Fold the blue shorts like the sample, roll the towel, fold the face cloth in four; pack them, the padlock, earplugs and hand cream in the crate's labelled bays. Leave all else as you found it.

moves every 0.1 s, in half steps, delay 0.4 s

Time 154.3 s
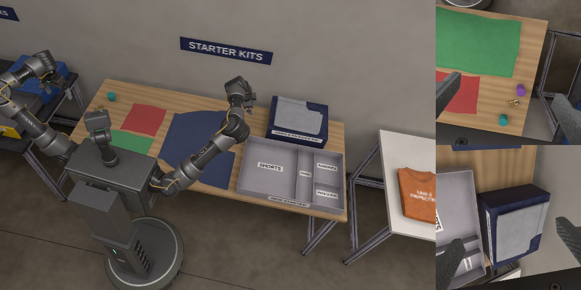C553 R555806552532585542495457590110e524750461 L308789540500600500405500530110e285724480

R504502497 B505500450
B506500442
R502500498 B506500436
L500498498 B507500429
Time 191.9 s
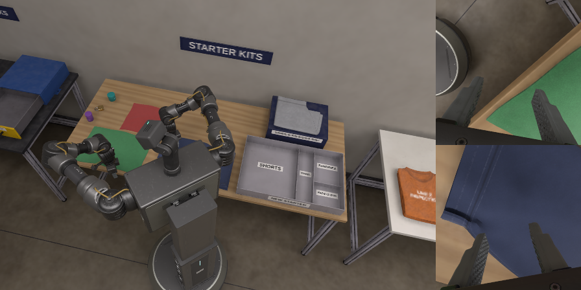C553 R443894536505600500591495542049e491794548 L363891489498600507465493593060e328788449

R460524525503540496500
R460524525503540496500
R461524523503540496500
R463522521503536496500
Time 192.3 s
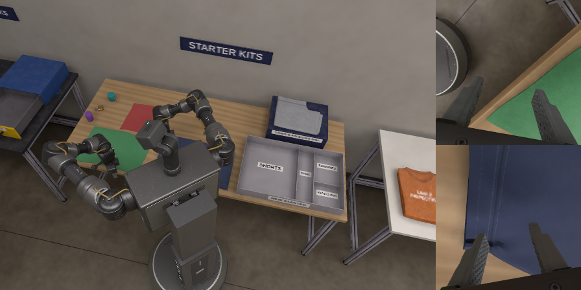C553 R435899541509600499598491515049e482799545 L363891489498600507465493593060e328788449

R474514513503524496500
hold
hold
hold
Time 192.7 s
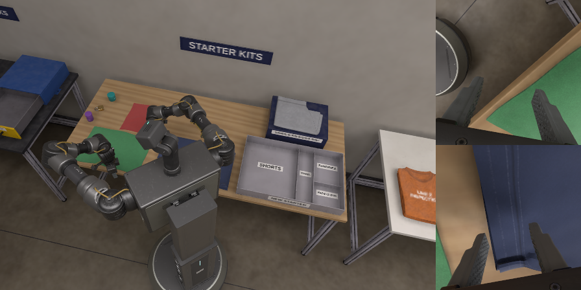C553 R426904547512599497598488484049e469806538 L363891489498600507465493593060e328788449

hold
R506518503502500502500
R510534501
R510530499
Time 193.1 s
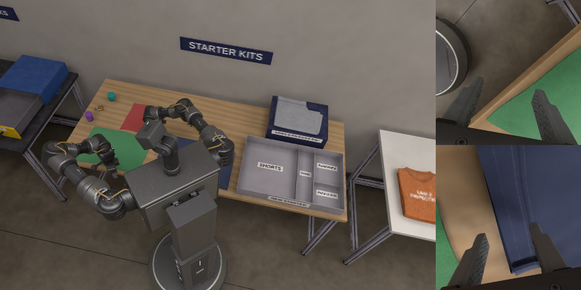C553 R425905548512599497597487479049e467806537 L363891489498600507465493593060e328788449

hold
R500500500
R500500500500498500500
hold
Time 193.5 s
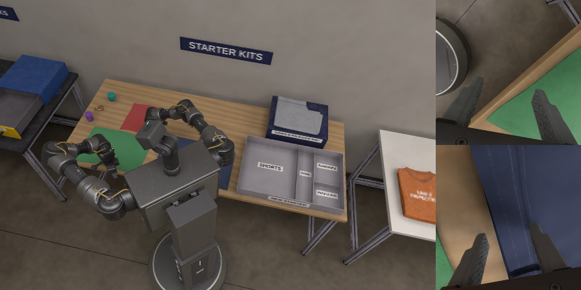C553 R426909548512599498597488479049e468809536 L363891489498600507465493593060e328788449

hold
R500502498
R500504498
R500506498
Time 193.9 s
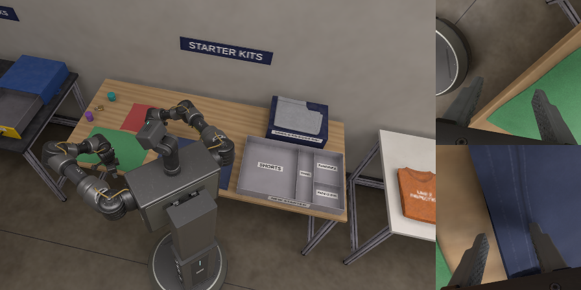C553 R426910548511599498597488480049e468809536 L363891489498600507465493593060e328788449

R502506500
R502506500
R502506500
R500506500
R500506500
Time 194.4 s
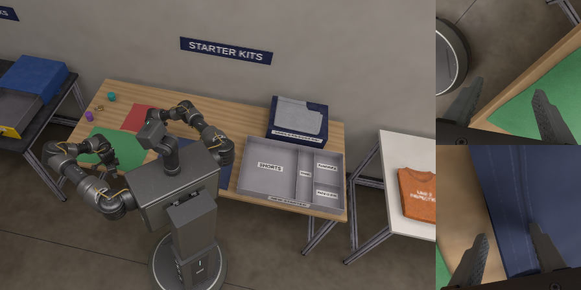C553 R426910548511599498597488480049e468810536 L363891489498600507465493593060e328788449

R500504500
R502506500
R502506500
R502506500
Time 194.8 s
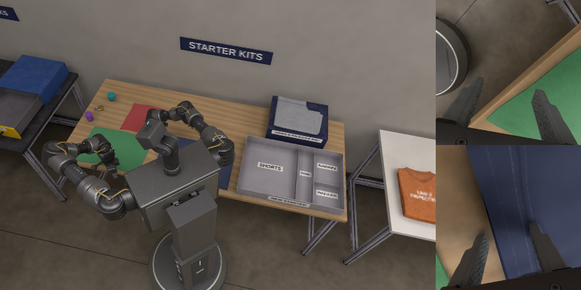C553 R426912548512599498597488480049e468811536 L363891489498600507465493593060e328788449

R500506500
hold
hold
hold
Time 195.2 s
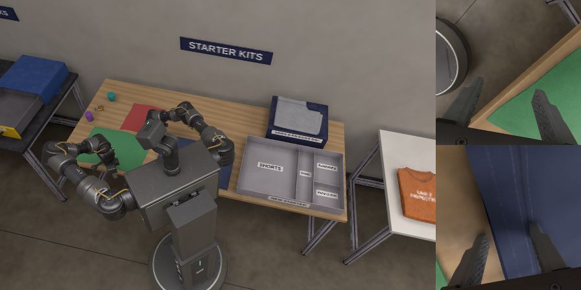C553 R427913548511599498597488480049e468812536 L363891489498600507465493593060e328788449

R502506498500500500494
R504504499
R506504499500500500488
R506504499
R506504499500500500492
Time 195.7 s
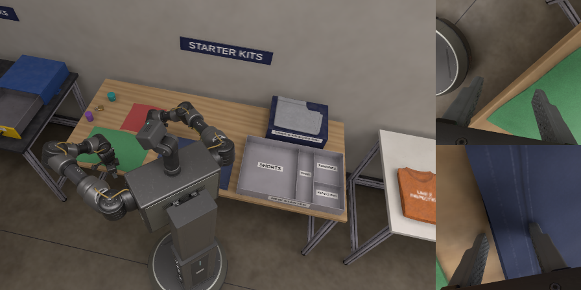C553 R427913548511599498597489480049e468812536 L363891488498600507465493593060e328788449

R508504497
R506504499500500500493
R508504499
R508504499500500500493
